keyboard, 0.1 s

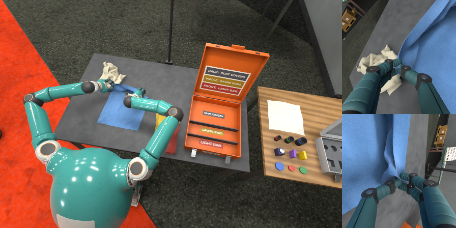R -152 1058 712, 22 66 72, 19 -75 64, 0, tips 0 -3 141, 12 9 144, -12 4 144. L -367 1033 759, 33 71 62, 33 52 -79, 0, tips 0 1 145, 12 -2 146, -12 -6 147. Base. Camera 1124, 4 89 46, 100 -5 0

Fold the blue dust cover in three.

R> a1 f1 s4 i1 L> a1 f1 s8
